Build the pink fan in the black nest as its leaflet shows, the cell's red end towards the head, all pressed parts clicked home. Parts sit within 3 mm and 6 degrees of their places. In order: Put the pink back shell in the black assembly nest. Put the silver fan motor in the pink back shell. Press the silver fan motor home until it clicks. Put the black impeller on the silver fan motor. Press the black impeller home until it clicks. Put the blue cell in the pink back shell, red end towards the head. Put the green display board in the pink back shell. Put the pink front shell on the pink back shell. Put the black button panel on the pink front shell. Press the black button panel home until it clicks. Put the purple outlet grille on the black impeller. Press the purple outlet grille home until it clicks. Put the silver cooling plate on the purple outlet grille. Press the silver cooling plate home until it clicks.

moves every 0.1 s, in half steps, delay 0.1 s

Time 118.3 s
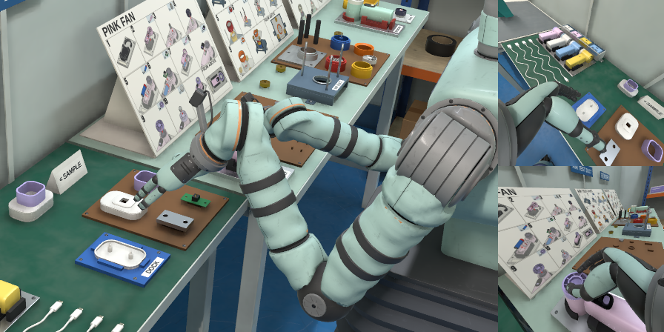C529 R506703649422561514519501598012t515525603i513561605m505537555e607698626 L482679552475566571565457562081t513510603i518411604m503410605e549697509

R499466497t499503499i501492499m500500498
R503464495t499492501i500504501m500500507
R504474495t499490502i499507502m500500508
R503488499
hold
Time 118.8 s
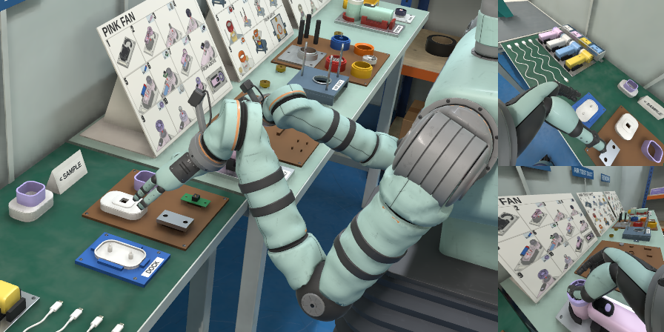C529 R506697648422561513518502598017t513519604i513561605m505536562e605698625 L482679552475565571565457562081t513510603i518411604m503410605e550697509

hold
hold
hold
Rt500498501i500503501
Rt500491501i500511501
Rt500481501i500521500
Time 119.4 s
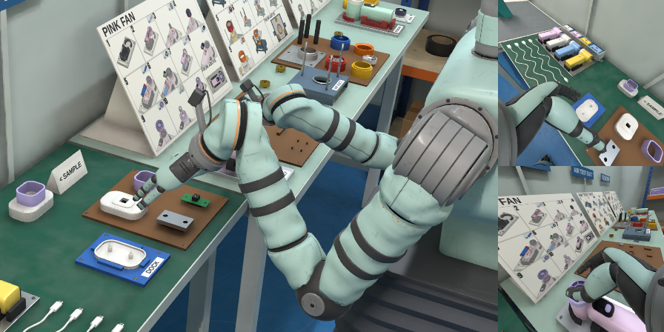C529 R506697649422561514518502598023t512515605i513565606m505536562e605698625 L482679552475565571565457562081t513510603i518411604m503410605e550697509

Rt500478499i500522498
Rt501483499
Rt500488498i500509498
hold
hold
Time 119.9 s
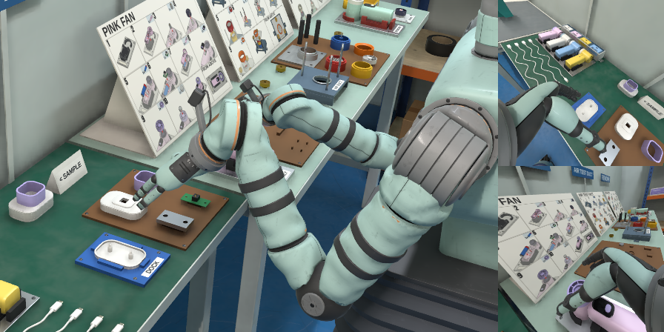C529 R506697649422561514518502598059t513491604i513588604m505537562e605698625 L482679552475565571565457562081t513510603i518411604m503410605e550697509

hold
hold
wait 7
R515496520499500497500t500507501i500494501
R531496543499500493500t500510499i500488497
R544496562500500491500t500513494i500485490e529496533
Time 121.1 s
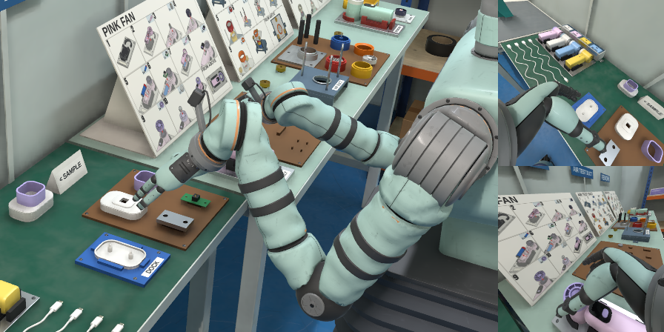C529 R509697653424563513518502598051t513495604i513582605m505537562e607698627 L481679552475565571565457562081t513510603i518411604m503410605e550697509

R551496575498502490500t500513488i500487487e535494543
R555496581499502488500t500511488i500490490e537490544
R556496583499502488500t501511492i501491496e538488542
R558494584499502488500t500501500i500500499e540484543
R558494584499502488500t500503499i501497499m500500498e537482544
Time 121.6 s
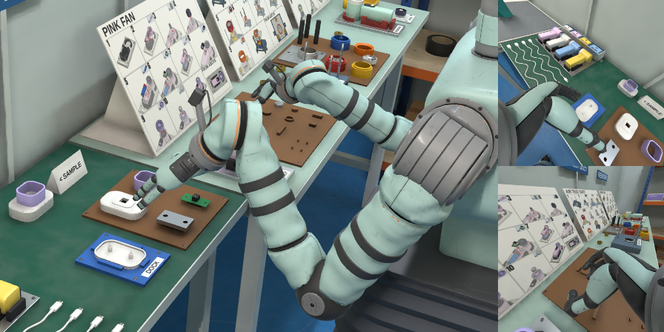C529 R524697676431571513520501598026t513512592i513565592m505537562e618695638 L482679552475565571565457562081t513510603i518411604m503410605e550697509

R558496584498502486500t500503499i500499500m499500500e537478544
R558498584498502486500t500504497i501496499m500500499e535476543
R556498583499502488500t500505498i500495499m500500498e536474541
R555500581499502488500t500500499i500499500m500500501e535472538
R553510575499502488500t500499500i500499500m500500501e533472533
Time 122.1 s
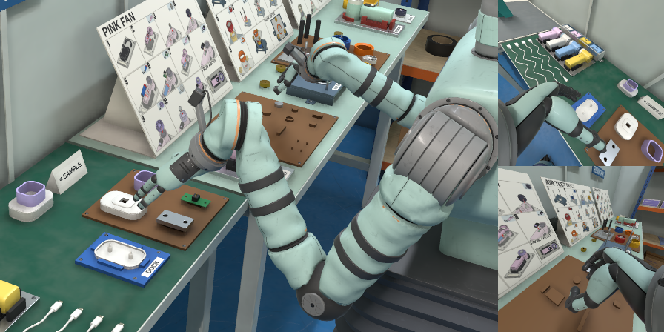C529 R540698700440579512521501598020t513516590i514561591m505537561e628688650 L482679552475565571565457562081t513510603i518411604m503410605e550697509

R549524569499502488500t500501500i500497500m500500501
R544536562500500491500t500499500i500500501m500500501
R538542555499500493500t500501500i500501500
R533540544501502494500
R525530532501502494500
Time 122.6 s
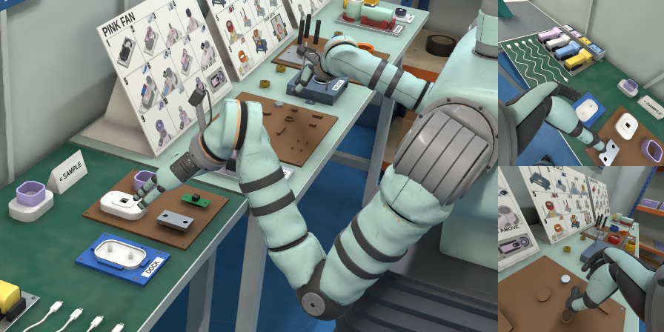C529 R551708717447584511522500598021t513516590i514562591m505536563e635683655 L482679553475566571565457562081t513510603i518411604m503410605e550697509

R515514516i500501500
hold
R501496498
hold
R498496499
R490502502
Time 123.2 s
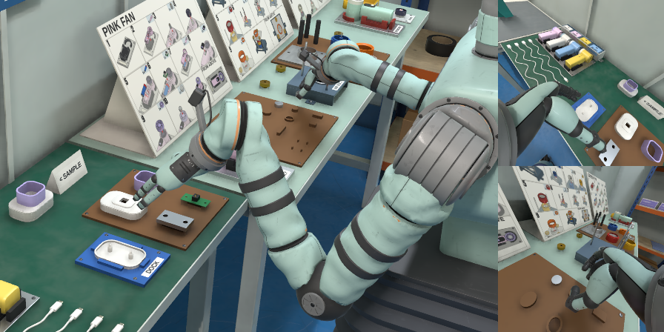C529 R553711719448585512522500598021t513516590i514563591m505536563e636683656 L482679552475566571565457562081t513510603i518411604m503410605e550697509

R478510505e479498508
R468518507e469498510
R464520512
R467522509
R475522506
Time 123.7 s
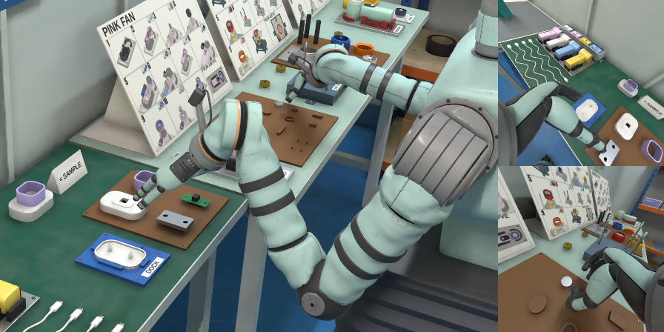C529 R545716722449585512522500597021t513516590i514563591m505536563e627683657 L482679553475566571565457562081t513510603i518411604m503410605e549697510

R485522504
R493520501
R498516499
R501510498
hold
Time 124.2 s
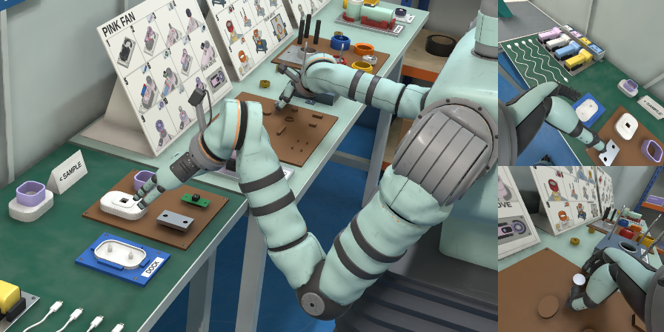C529 R542722723448585512522500598021t513516590i514563591m505536563e624683657 L482679552475566571565457562081t513510603i518411604m503410605e550697510

R502498496
Rt501502500i500498500
R501496498t501505500i500495500
hold
Ri500495500
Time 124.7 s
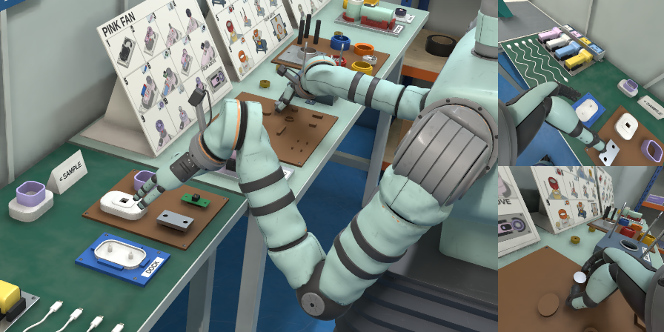C529 R542723723448585512522500598015t514520590i514559591m505536563e624683656 L482679552475566571565457562081t513510603i518411604m503410605e550697510

Rt500502500i500495500
hold
Rt500502500i500495500
Rt501503500i501495500
Rt501500500i500499500
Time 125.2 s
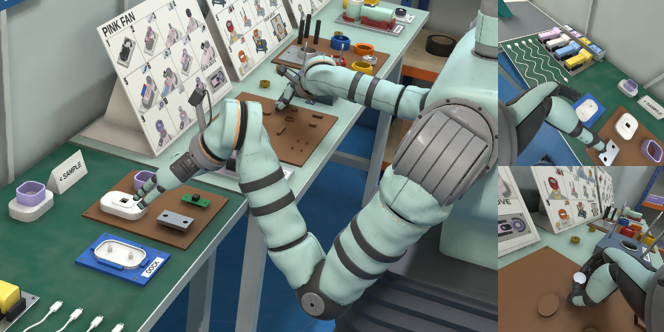C529 R542723723448585512522500598010t514522591i515554592m505536563e624683656 L482679552475566571565457562081t513510603i518411604m503410605e550697509

Rt500501499i500498498m500500499
Rt500505498i501495497m500500497
Rt500507497i501493496
Ri501494498m500500497
Rt500507497i501492497m500500497
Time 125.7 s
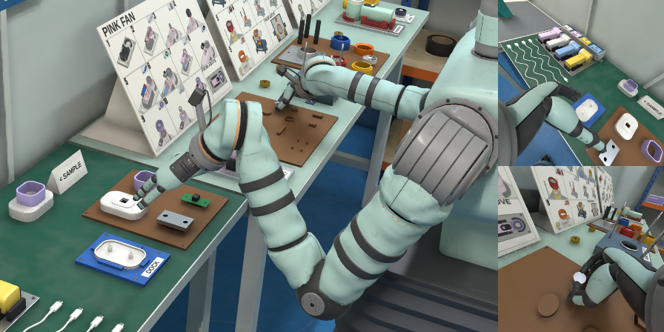C529 R542723723448585512522500598009t515523590i515553591m505536560e624683656 L482679552475566571565457562081t513510603i518411604m503410605e550697509

hold
Rt500507498m500500497
hold
hold
Rt500507497m500500498
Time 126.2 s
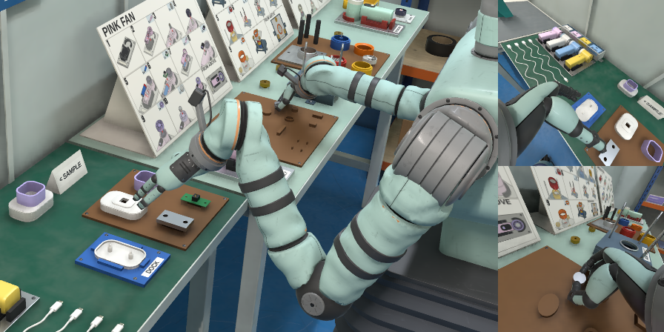C529 R542723723448585512522500598009t515524591i515553592m505537555e624683656 L482679552475566571565457562081t513510603i518411604m503410605e550697510

hold
R500494496
Rm500501498
R501496498
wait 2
R502490496
R502484496
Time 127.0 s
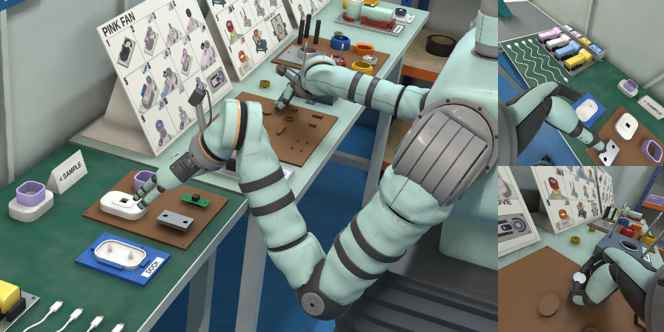C529 R542723723448585512522500598009t514524591i515553592m505538553e624684656 L482679552475566571565457562081t513510603i518411604m503410605e550697510

R500476496
R497468492
R494460484
R489454473
R481450460e491502496
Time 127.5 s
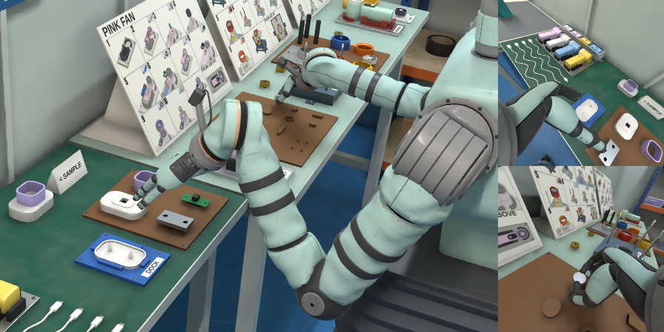C529 R541715721448585512522500597009t514524591i515553592m505538553e624684656 L482679553475566571565457562081t513510603i518411604m503410605e550697509

R475450449e486506491
R470452437e475512482
R465456428e467518476
R463462423e463520472
R462470421e458520467
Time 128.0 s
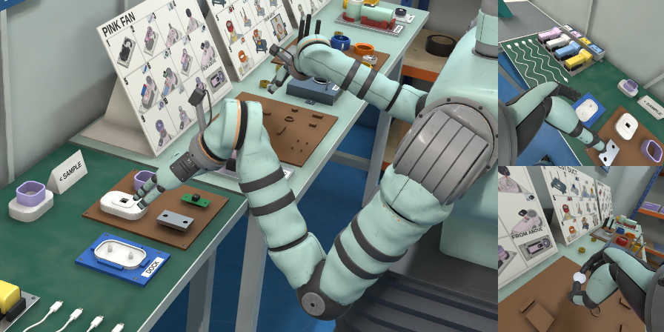C529 R533703705448585512522500597009t514524590i515553592m505538553e617688651 L482679552475566571565457562081t513510603i518411604m503410605e550697509

R460480420e457520465
R459486417e456518462
R459492417497500501500
R459494417
R460498415
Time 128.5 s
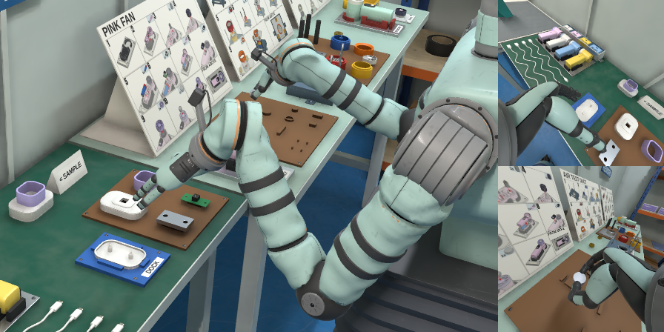C529 R521700682448585511522501597009t514524590i515553592m505538553e605693639 L482679552475566571565457562081t513510603i518411604m503410605e550697509

R460500415e460508457
R459502417e461504460
R460504420e461502455
R464504426498498499500e467502458
R470506433e472500465
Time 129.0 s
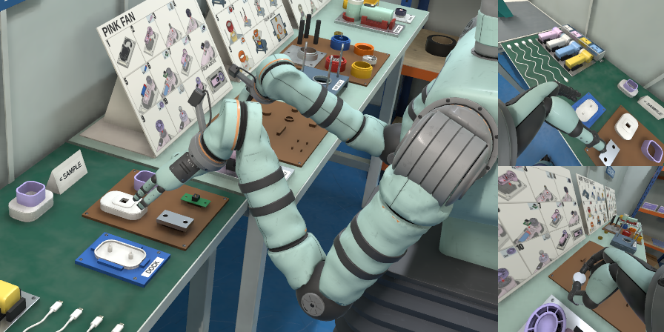C529 R510701660448585511522501597009t514524590i515553592m505538553e595694627 L481679552475565571565457562081t513510603i518411604m503410605e550697509

R475506444
R480504458
R489502475499500502500
hold
hold
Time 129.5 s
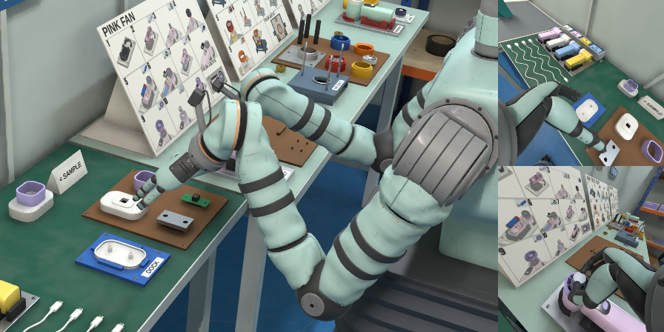C529 R504703649448585510522501598009t514524590i515554592m505538553e591694621 L481679552475565571565457562081t513510603i518411604m503410605e550697509

hold
hold
hold
R504498502
hold
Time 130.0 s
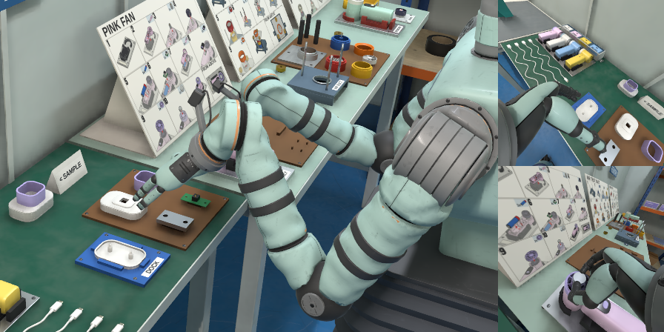C529 R505703649448585510522502598009t514524590i515553592m505538553e592694621 L481679552475565571565457562081t513510603i518411604m503410605e550697509

hold
hold
R503500499
R503506499497500501500
R502508501
R502506501
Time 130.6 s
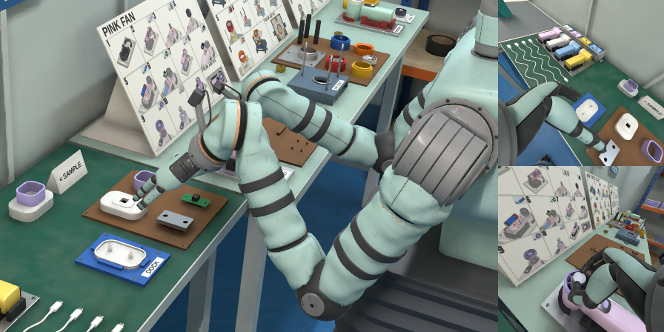C529 R505704649448585509522503598009t514524590i515553592m505538553e592695621 L481679552475565571565457562081t513510603i518411604m503410605e550697509

R501502498
hold
R503498499
hold
Rt500505498i501493497
Rt500502499i500498499
Rt500499500i500501500
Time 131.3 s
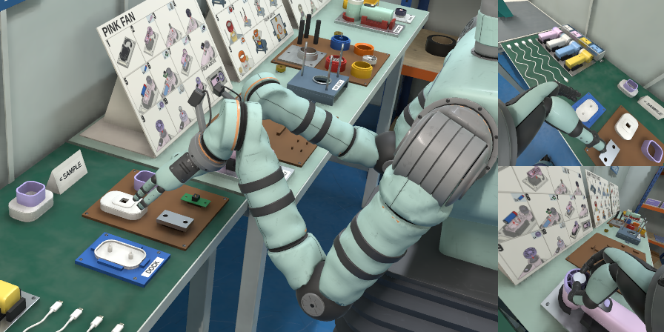C529 R505705649448585509522503598009t514524591i515554592m505538553e593695621 L481679552475565571565457562081t513510603i518411604m503410605e550697509

Rt500498500
Rt500497500i500502500
Rt500497500i500503500
Rt499496500i499505500
Rt499498500i499505500
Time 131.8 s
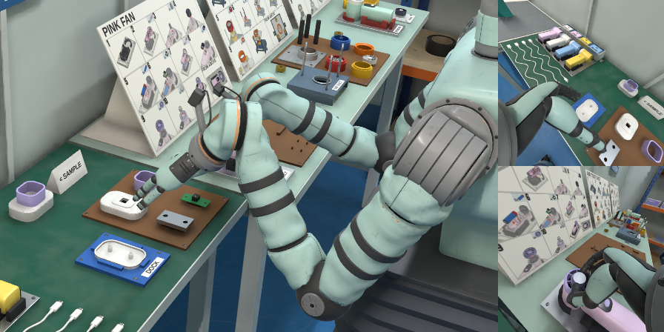C529 R505705649448585509522503598015t514520591i515557592m505538553e593695621 L481679552475565571565457562081t513510603i518411604m503410605e550697509

Rt500499500i499504500
hold
R500496500
R500490500
R503484499
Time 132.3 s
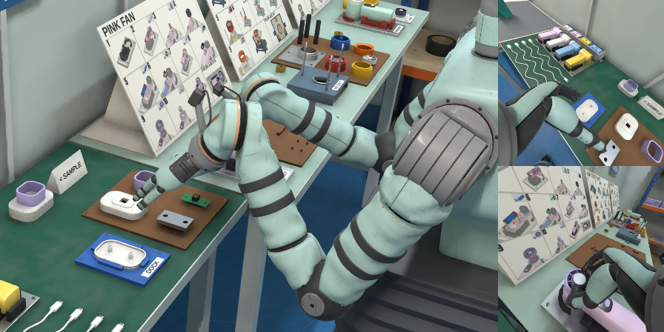C529 R505705649448585509522503598018t514519591i514560592m505538553e592695621 L481679552475565571565457562081t513510603i518411604m503410605e550697509

R503486499m500499504
Ri500499500m500500505
Rm500500505
Rt500503500i500497500m500500507
Rt501509500i501492500
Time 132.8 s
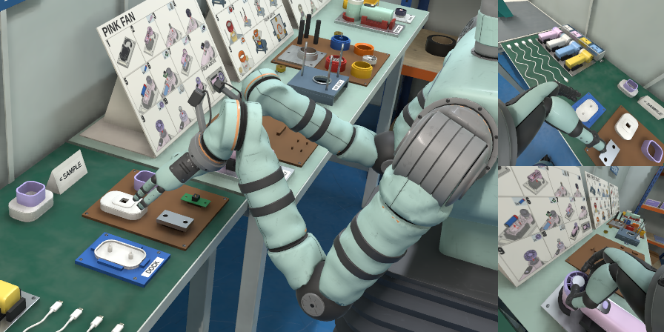C529 R505703649448585509522503598016t514519591i514559592m505537559e592695621 L481679552475565571565457562081t513510603i518411604m503410605e550697509

Rt500509500
Rt500502499i500498499m500500501
Rt500497500i500498500
Rt500501500i500495500
Rt500502500i500496500
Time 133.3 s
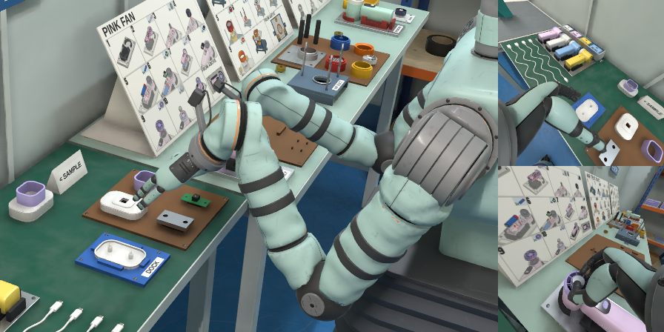C529 R505703649448585509522503598008t514524591i515553592m505537562e592695621 L481679552475565571565457562081t513510603i518411604m503410605e550697509

Rt500503500i500496500
Rt500503500i500498500
Rt500503500
Rt500503500
Rt500500499i500498499
Rt501503498i501495498m500500498
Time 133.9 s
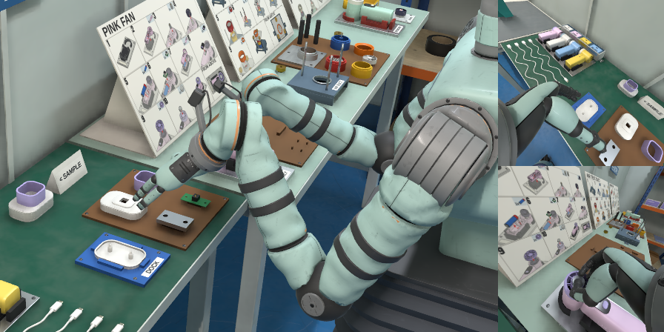C529 R505703649448585509522503598001t515529591i515549592m505537562e592695621 L481679552475565571565457562081t513510603i518411604m503410605e550697509

Rt500500499i500499500m501500500
Rt500503499i500497499m500500499
Rt500501501i500502501m500500501
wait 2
R501502498
R501508498
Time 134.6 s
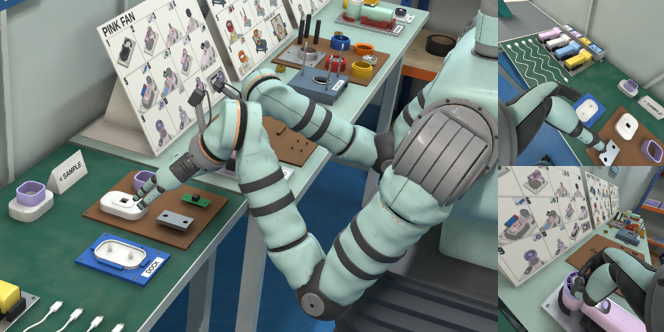C529 R505703649448585509522503598000t515531590i516548592m505536562e592695621 L481679552475565571565457562081t513510603i518411604m503410605e550697509

R501512498
R500514500
R500520500
R499522502t499499501i499501501e504500511
R497522501e504500511
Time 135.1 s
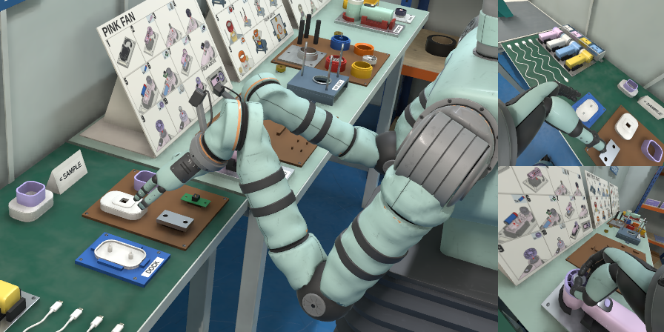C529 R505705649447584510522502598000t516531589i516548590m505536562e593694622 L482679552475565571565457562081t513510603i518411604m503410605e550697509

Rt499501501i499500501
Rt499504499i500497500m500500498
Rt499507498i500494499m500500497
R498518499
R498504499t499505499i500496500m500500497
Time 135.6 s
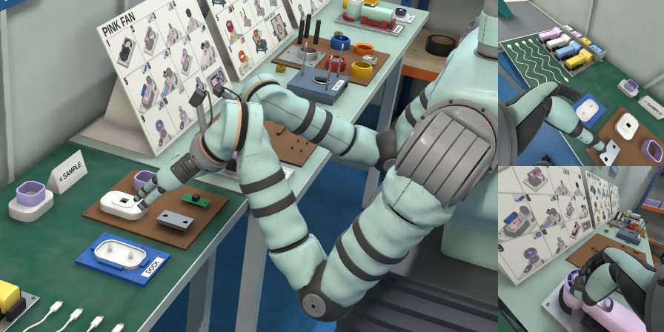C529 R505705649447584510522502598000t517534588i516546588m505536560e592694622 L482679552475565571565457562081t513510603i518411604m503410605e549697509

R501484498m500500497
R510462498499502502500
R526442497502506505500t499501500i500498501m500500498
R549440494507514510500t499494504i499505504m500500501e516510479
R571444495508520515500t498482508i497518507m500499503e531516477
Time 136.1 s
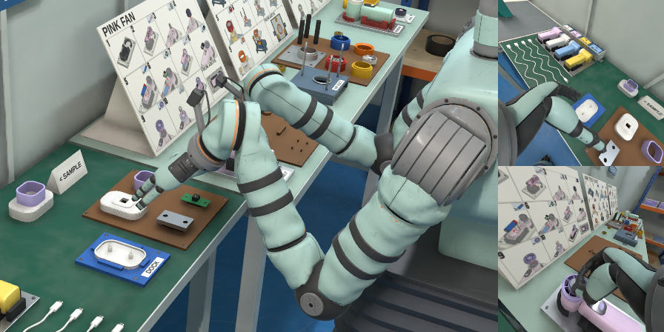C529 R508697649446583512525503597000t515535589i516545590m505537556e593696618 L481679552475566571565457562081t513510603i518411604m503410605e550697509

R584448495509524518500t497471508i497529507m500498504e542520471
R588454495511526518500t498476505i498525505m500500505e546520468
R577462496510522516500t499484502e539516474
R559470497508518511500t500492500e528510482
R534482498504512506500i500502500
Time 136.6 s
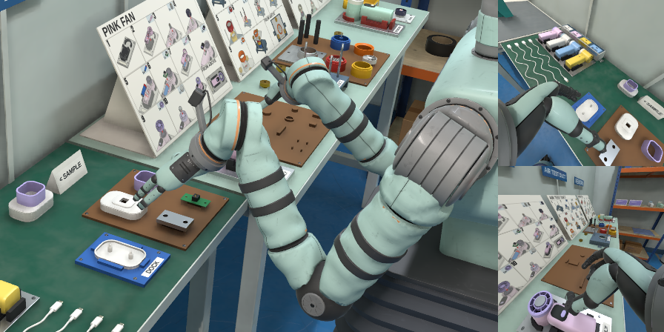C529 R529684648437572530543500590036t513506598i513574598m505536562e604700611 L482679552475565571565457562081t513510603i518411604m503410605e550697509

hold
hold
hold
hold
hold
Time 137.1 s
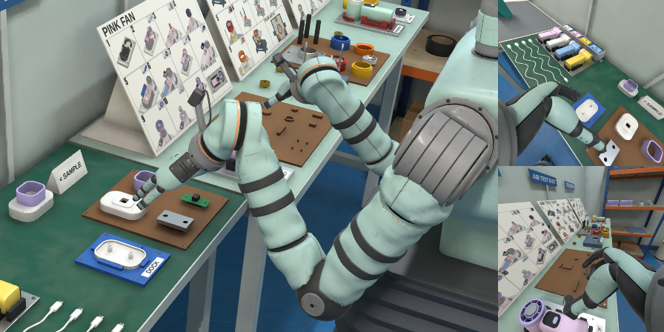C529 R531683648437571533547500588040t513503598i513575598m505536563e605700610 L481679552475565571565457562081t513510603i518411604m503410605e550697509

hold
hold
hold
hold
hold
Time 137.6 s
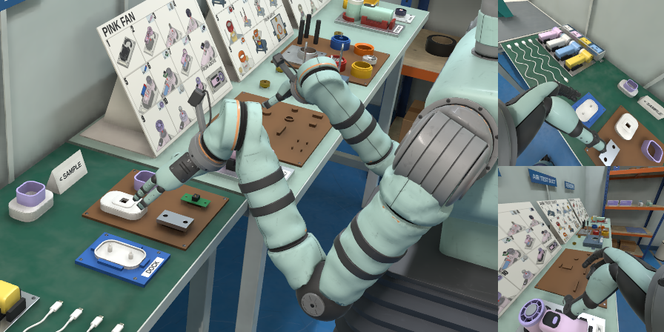C529 R531683648437571533547500588040t513503598i513575598m505536563e605700610 L481679552475565571565457562081t513510603i518411604m503410605e550697509

hold
hold
hold
hold
hold
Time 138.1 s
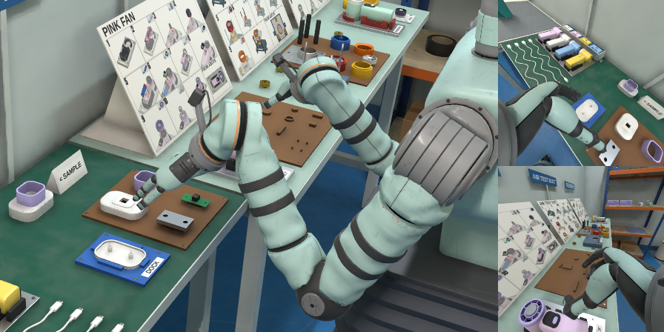C529 R531683648437571533547500588040t513503598i513575598m505536563e605700610 L481679552475565571565457562081t513510603i518411604m503410605e550697509

done
